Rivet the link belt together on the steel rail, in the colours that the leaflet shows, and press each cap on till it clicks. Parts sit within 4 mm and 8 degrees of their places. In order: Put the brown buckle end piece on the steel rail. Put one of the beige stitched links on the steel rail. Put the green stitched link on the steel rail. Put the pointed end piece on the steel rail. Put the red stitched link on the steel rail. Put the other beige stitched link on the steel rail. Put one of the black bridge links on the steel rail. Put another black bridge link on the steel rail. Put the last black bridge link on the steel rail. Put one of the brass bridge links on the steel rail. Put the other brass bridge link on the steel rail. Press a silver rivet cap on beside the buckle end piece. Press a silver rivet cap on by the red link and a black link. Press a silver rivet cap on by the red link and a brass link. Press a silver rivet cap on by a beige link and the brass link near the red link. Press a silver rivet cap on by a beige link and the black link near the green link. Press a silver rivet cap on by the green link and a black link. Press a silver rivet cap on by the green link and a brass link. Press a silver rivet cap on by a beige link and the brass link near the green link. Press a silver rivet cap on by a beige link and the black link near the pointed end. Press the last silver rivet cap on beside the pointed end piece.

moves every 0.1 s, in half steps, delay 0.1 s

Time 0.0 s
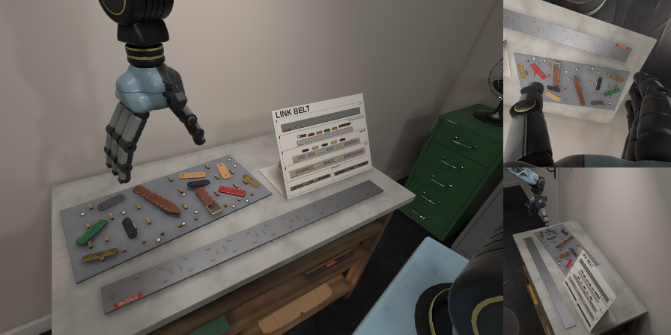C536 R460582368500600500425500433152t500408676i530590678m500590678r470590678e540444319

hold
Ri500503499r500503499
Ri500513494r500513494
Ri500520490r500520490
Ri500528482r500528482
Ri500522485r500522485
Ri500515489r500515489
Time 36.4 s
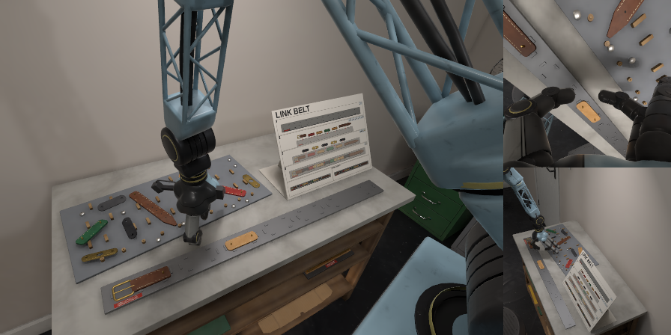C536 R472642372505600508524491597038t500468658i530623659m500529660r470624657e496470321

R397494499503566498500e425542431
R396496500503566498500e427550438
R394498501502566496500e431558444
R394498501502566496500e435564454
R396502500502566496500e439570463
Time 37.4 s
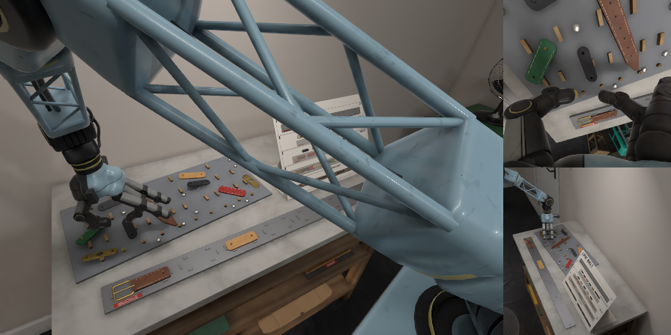C536 R422642372516599498597484518038t500468658i530622659m500529660r470624657e466500302

R418524502500560500500e466582510
R436526503498548501500e474572512
R456528502498530501500
R474524504499516503500
hold
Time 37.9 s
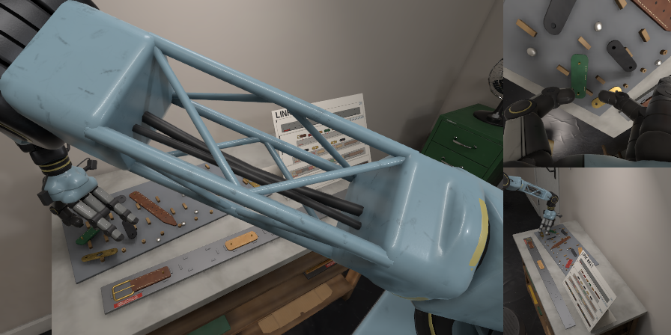C536 R402649371516598490594482471038t500468658i530622659m500529660r470624657e458522305

hold
hold
hold
hold
R500500500
R500504500
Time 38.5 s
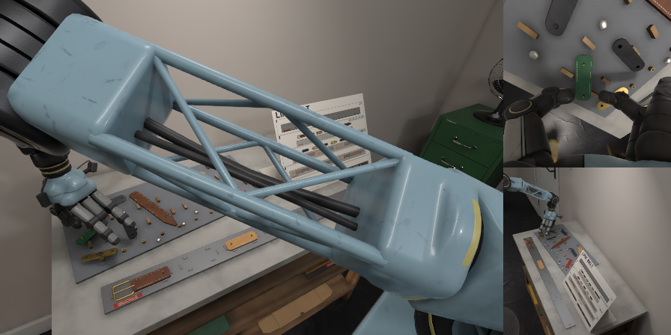C536 R401650372514598490594483470038t500468658i530622659m500529660r470624657e458522305

R502508499
R502510499499498498500
R502508499497498499500
R500510500
R503508501
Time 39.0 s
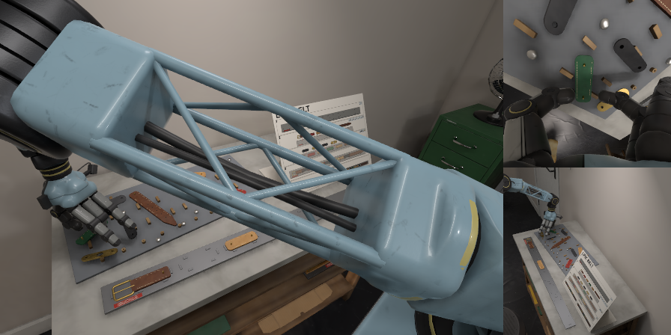C536 R401652371515598489594482471038t500468658i530622659m500529660r470624657e458523306

R502510499
R500508500
R500510500
R500508500
R500510500
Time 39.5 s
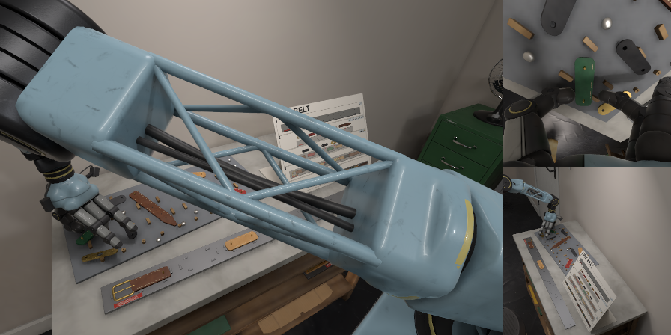C536 R401654372515598489594483471038t500468658i530622659m500529660r470624657e457524307

R500510500
hold
hold
hold
Rt500503500i500502498m500497499
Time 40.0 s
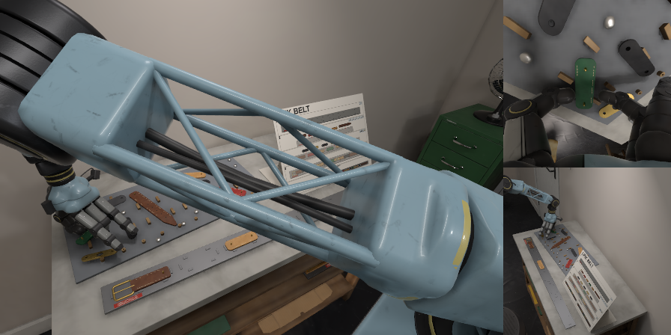C536 R401656371515598489594483471037t500468658i530622659m500529660r470624657e457526307

Rt500505500m500495499
Rm500495500
Rt500504500m500495500
Rt500503500m500495500
Rt500503500m500495500
Rt500503500m500495500
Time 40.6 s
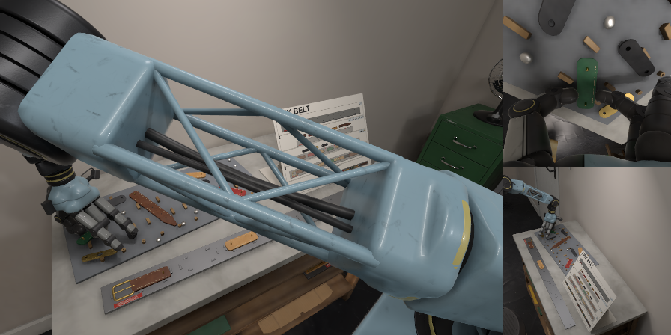C536 R401656371515598489594483471025t500473658i530621660m500522660r470624657e457526307

Rt500499500m500499500
Rt500501499i500501499m500496498r500497502
Rt500502498i500498501r500493506
R500496500t500504499i500497503m500495498r500493506
R500484500t500504498i500497503m500494498r500492506
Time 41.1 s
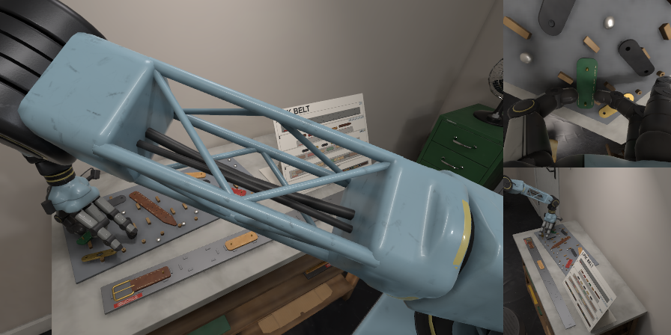C536 R401656371515598489594483471024t500473658i530617664m500521660r470619662e457525307

R500470500t500505498i500497502m500493497r500492506
R500462500t500505498i500495503m500492497r500492506
R500466500t500506497i500495503m500491496r500492505
R502480499i500498501r500492505
Ri500501500r500492505
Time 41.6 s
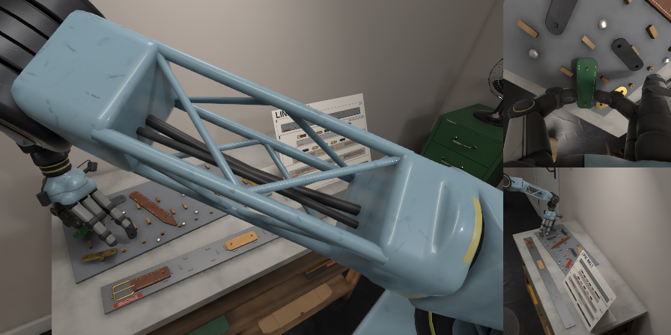C536 R401649371514598489594483471024t500474658i530607671m500521660r470608669e458521306

Rr500492505
hold
R507496503i500500499
R524486504500504500500i500497502
R549476507501510502500i500495503
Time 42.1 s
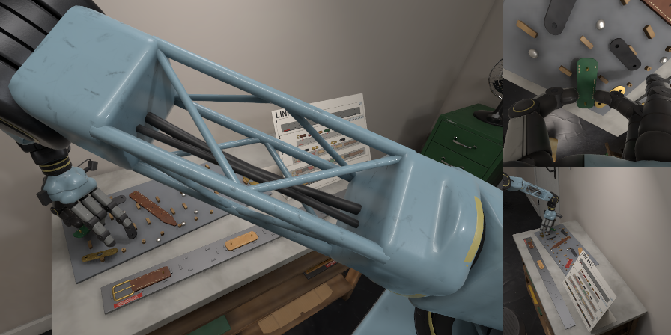C536 R402648371515598489594483471024t500474658i530607670m500521660r470600675e458520306

R579472509501516502500i500494504r500499500
R605474511503520501500i500497502
R626480515503522501500
R636484515504522502500i500501499r500498501e533428493
R638490516503522501500
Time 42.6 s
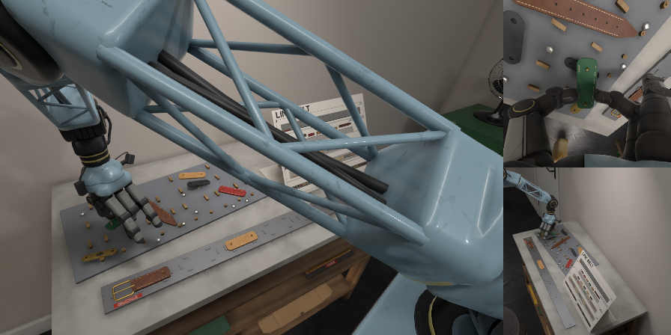C536 R430642375510599489588486454024t500474658i530603673m500521660r470598675e466500303

R638492516504522500500
R638496516504524500500i500498501r500498501
R640498515503524501500
R640502515502522499500
R638504516503522498500
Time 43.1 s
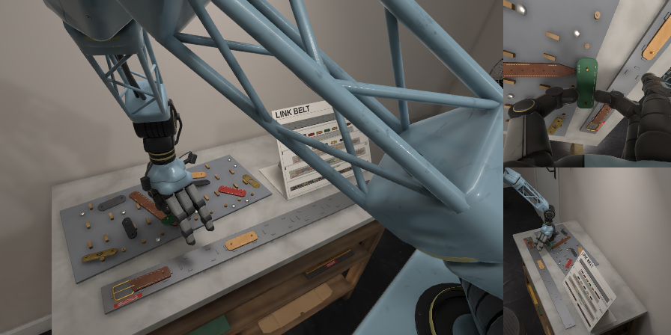C536 R466641378506599490577489437024t500474658i530601674m500521660r470596676e476486309

R637506514504522500500
R637508514504522500500
R638512516503522498500
R637516517503522498500i500498501
R636520515504522500500e540492567
